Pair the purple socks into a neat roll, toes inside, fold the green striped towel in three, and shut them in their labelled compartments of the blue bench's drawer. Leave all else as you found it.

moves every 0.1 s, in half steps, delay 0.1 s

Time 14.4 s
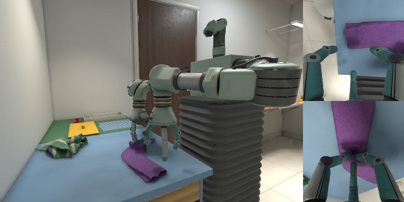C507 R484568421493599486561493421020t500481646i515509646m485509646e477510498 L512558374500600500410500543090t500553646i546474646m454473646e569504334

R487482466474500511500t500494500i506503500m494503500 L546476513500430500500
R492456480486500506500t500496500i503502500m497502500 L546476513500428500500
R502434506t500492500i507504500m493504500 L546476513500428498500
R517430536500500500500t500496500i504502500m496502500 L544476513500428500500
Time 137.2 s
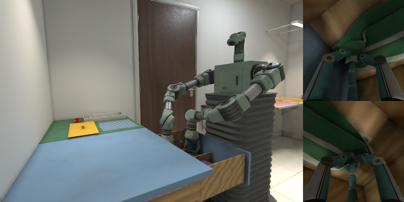C507 R523617474498600499410498456023t500480646i517510646m483509646e543518530 L566617494498600500411498455016t500516645i519496646m491491644e598537435

R498500498t500488501i509505501m491509501 L502502500t500511502i504490501m485496503
Rt500487501i508505500m489508500 Lt500512501i509490501m484493502
R500500500t500488500i507505500m493504500 L502502502t500507500i508492500m487494501
R500500500t500488500i508505500m495501500 Lt500507500i511492500m486493500
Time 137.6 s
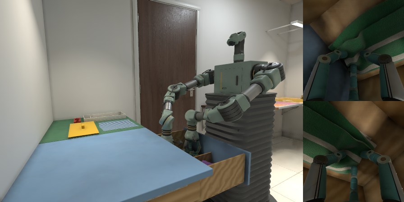C507 R522617473498600499410498456049t500467647i527515647m472518647e543519530 L566617494498600499411498455044t500530646i525484646m473485646e598537435

Rt500487499i510506499m495501500 L502502500t500505500i510494500m489494500
R500500500t500489500i510506499 Lt500508500i512494500m488494500
R502488502i508505500m496501500 L502490500t500507500m491495500
R506462502t500494500i503502500m501499499 L498466498t500506500i507497500
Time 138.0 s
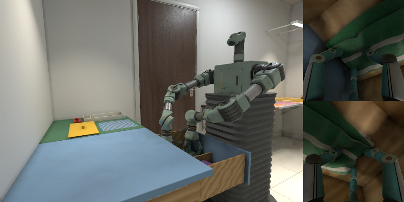C507 R522617473498600499410498456067t500456646i537521646m468519647e543519529 L566617494498600499411498455066t500537646i536478646m462479646e598537435

R510434504500500502500t500508499i487493498m512493496 L496440498t500502500i504499500m496497500
R512416506t500520496i475486493m523487491 L494422496t500491498i490507498m511506498
R512406506t500527493i469482488m528484487 L494410496t500482495i477514494m524513494
R512394506t500499501i506504502m489506503 L494400496t500500501i499501501m501500501
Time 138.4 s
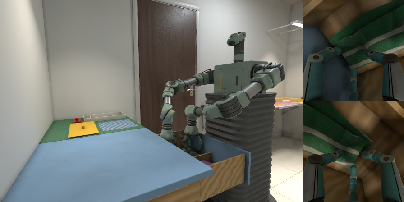C507 R523606474497600499410497456036t500467644i522513643m482510641e540511532 L565607493497600499411497455061t500534645i534480645m464480645e596532433

R514384506t500490504i516509506 L498392498t500504502i502499502m499499502
R514378508 L500386500t500511503i509496503
R520378512t500506501i495497502m506497502 L504382496t500505501i503499501
R528382519t500511501i491495501m509495501 L508382486
